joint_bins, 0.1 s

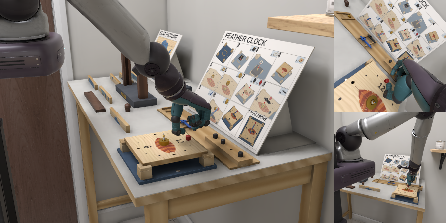R joints 77 69 46 108 138 -8 138, 460 -189 58, 0 0 -100, 91 42 0, 13, tips 17 27 106, 18 67 108, 7 44 74, -10 40 66, -21 39 60. Torso joints 841. Base. Camera 240 -1010 410, 19 93 -32, 98 -20 -2

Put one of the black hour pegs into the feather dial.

121 122 129 127 131 129 133 28 128 126 129 128 129 129 128 128 130 128 128 129 129 128 129 128 128 128 128
